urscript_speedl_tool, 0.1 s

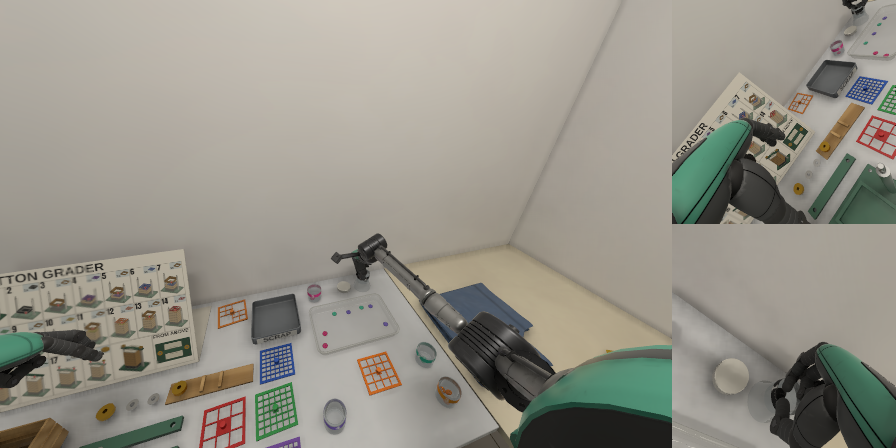R 95 547 613, 13 99 2, -21 0 98, 2, tips 17 34 106, 18 58 107, 6 44 67, -10 41 60, -21 40 54. L -397 366 156, -1 100 1, -11 1 -99, 96, tips 15 12 123, 24 -105 124, 6 -106 125, -10 -40 66, -22 -39 60. Base. Camera 617, 1 48 87, 100 -2 0

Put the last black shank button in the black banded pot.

speedl(in_tool([-0.039, 0.019, 0.005, 0.00, 0.00, 0.00]), a=5) # right
rq_move(255) # right
set_thumb([0.000, 0.000, 0.000]) # right
set_index([0.000, 0.000, 0.000]) # right
set_middle([0.000, 0.000, 0.000]) # right
set_ring([0.000, 0.000, 0.000]) # right
set_little([0.000, 0.000, 0.000]) # right
speedl(in_tool([0.000, 0.000, 0.000, 0.00, 0.00, 0.00]), a=5) # left
rq_move(0) # left
set_thumb([0.000, 0.000, 0.000]) # left
set_index([0.000, 0.000, 0.000]) # left
set_middle([0.000, 0.000, 0.000]) # left
set_ring([0.000, 0.000, 0.000]) # left
set_little([0.000, 0.000, 0.000]) # left
set_base([0.000, 0.000, 0.00])
